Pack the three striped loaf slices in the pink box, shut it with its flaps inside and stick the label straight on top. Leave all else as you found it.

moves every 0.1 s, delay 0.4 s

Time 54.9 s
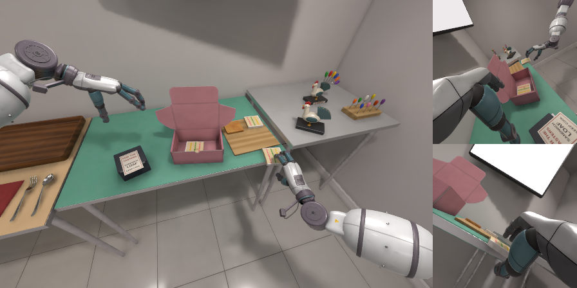C546 R575659364491560580494420559071t521512653i530604655m506604654e662597239 L413595383516598506408518465119t521514652i530370654m506370654e348564269 E492546

R499501516t500510500i500489500m500489500
R499501510t500510500i500489500m500489500
R500500505t500510500i500489500m500489500
Rt500510500i500494500m500495500
R499499500t500504500i500495500m500495500
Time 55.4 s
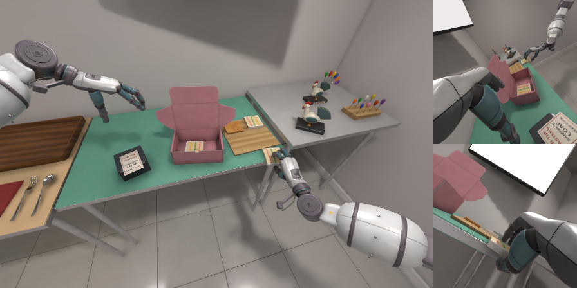C546 R575660372491560580494420559041t522526654i530588655m506588654e659602242 L413595383516598506408517465119t521514652i530370654m506370654e348564269 E492546

R500498500t500502499i500497499m500499499
R500498500t500502499i500495499m500497499
R500498500t500503499
R500497500
R500497500
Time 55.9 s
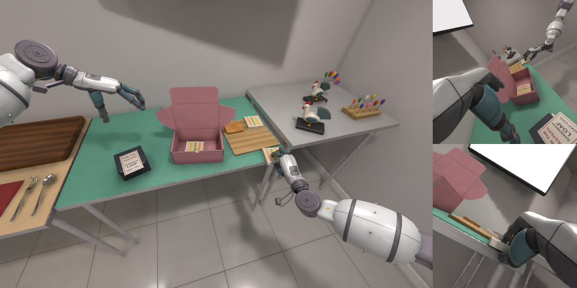C546 R574660375491560580494420559016t522540654i530576655m506576655e658603243 L413595383516598506408518465119t521514652i530370654m506370654e348564269 E492546

R500497500
R500497500
R500497500
R500497500
R500497500
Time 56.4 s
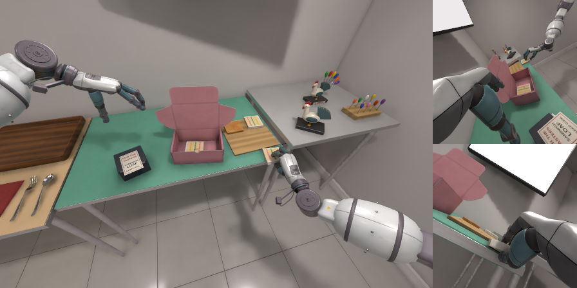C546 R574659375491560580494420559012t522541653i530572655m505574654e658603243 L413595383516598506408518465119t521514652i530370654m506370654e348564269 E492546

R500497500
R500498500
hold
R500499500
hold
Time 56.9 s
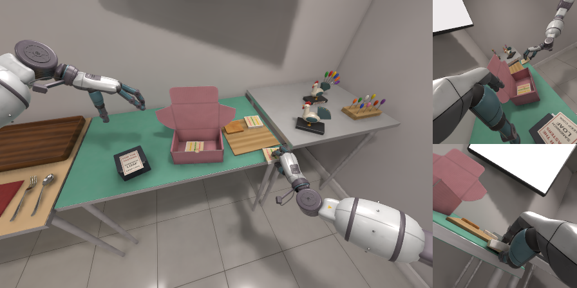C546 R574657375491560580494420559012t522541653i530572655m506574654e659602243 L413595383516598506408518465119t521514652i530370654m506370654e348564269 E492546

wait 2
R500497501498500500500
R500493503495500499500
R500485505490499498500
R500481507486498498500e512466516
R499475509483497498500
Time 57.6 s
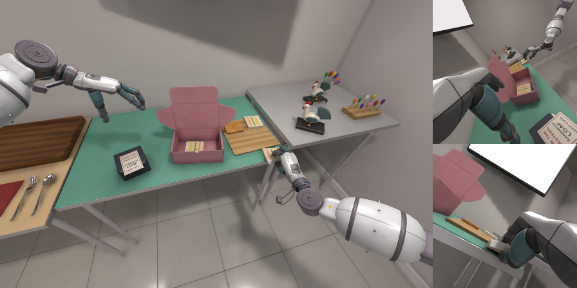C546 R574657375491560580494420559011t522541653i530572655m506574654e659601243 L413595383516598506408518465119t521514652i530370654m506370654e348564269 E492546

R499473511481496497500
R498474513480495496500
R498475515482494496500
R498477515483493497500
R498475515485491497500
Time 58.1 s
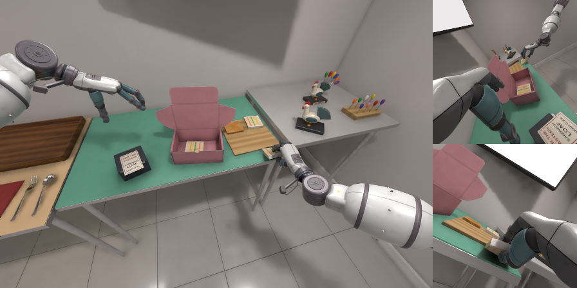C546 R574650377491573568491432572011t522541653i530572655m506574654e663590249 L413595383516598506408518465119t521514652i530370654m506370654e348564269 E492546

R498472515486489497500
R497470514488486497500
R496469513491484497500
R496468512493482497500
R494467511494481498500
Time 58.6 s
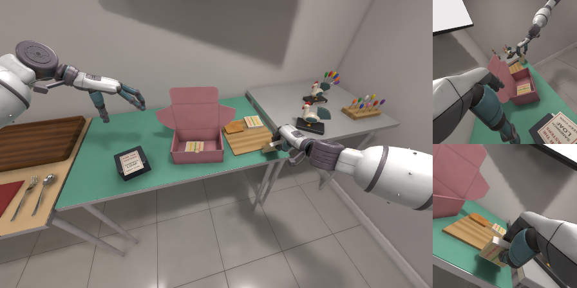C546 R573639384490590543478456587011t522541653i530572655m506574654e666575259 L413596383516598506408517465119t521514652i530370654m506370654e348564269 E492546

R490466511495480498500
R484467511495478498500
R472473509496479499500
R460481506498480501500e482507532
R451492502499484501500
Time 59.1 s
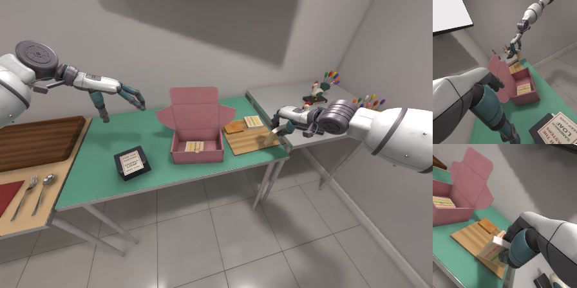C546 R571623389487596526452471583011t522541653i530572655m506574654e665565267 L413596383516598506408517465119t521514652i530370654m506370654e348564269 E492546

R450497501500488502500
R449501499500490502500
R450502499501490503500
R449502499501490503500e477513527
R449503499501490502500
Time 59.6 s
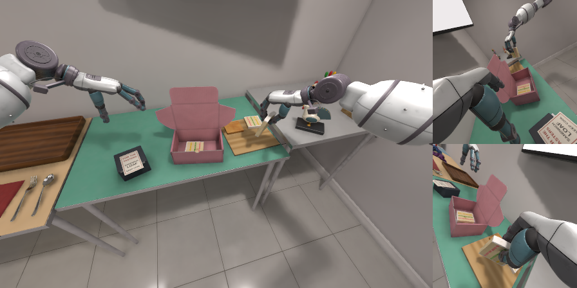C546 R556612393481597516426475563011t522541653i530572655m506574654e658566281 L413596383516598506408517465119t521514652i530370654m506370654e348564269 E492546

R449502500501490502500
R449502500501490502500
R449503500501491503500
R449502499501491503500e469511526
R449502499501490502500
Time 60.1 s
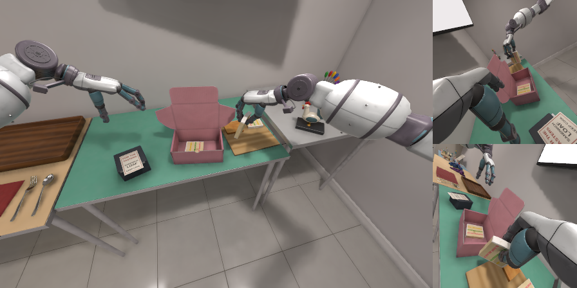C546 R530612393475596513417472549011t522541653i530572655m506574654e646574295 L413595383516598506408517465119t521514652i530370654m506370654e348564269 E492546

R449501499502490502500
R449502500501490502500
R449502500501491503500e462510523
R449501500501490503500
R449502499501490502500
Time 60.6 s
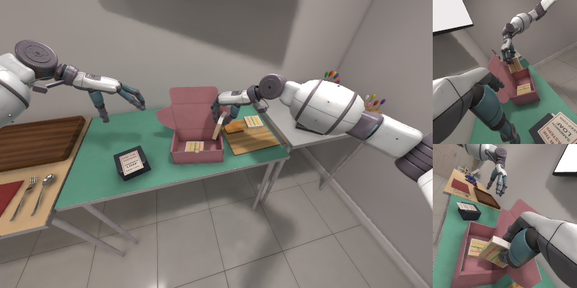C546 R504613392470595510411468534011t522541653i530572655m506574654e631580308 L413595383516598506408517465119t521514652i530370654m506370654e348564269 E492546

R453502500501491502500
R458502500501493502500
R470501500501495501500e474503511
R480501499501496501500e483500507
R491499500
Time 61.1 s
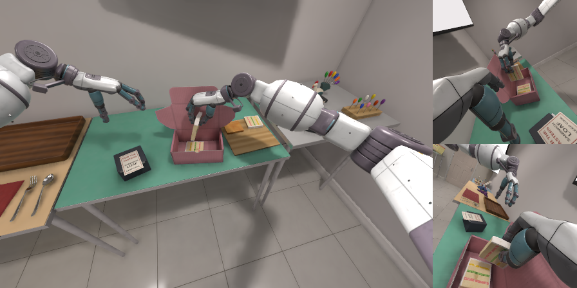C546 R478614392465593506408464517011t522541653i530572655m506574654e611586320 L413595383516598506408517465119t521514652i530370654m506370654e348564269 E492546

hold
hold
hold
hold
hold
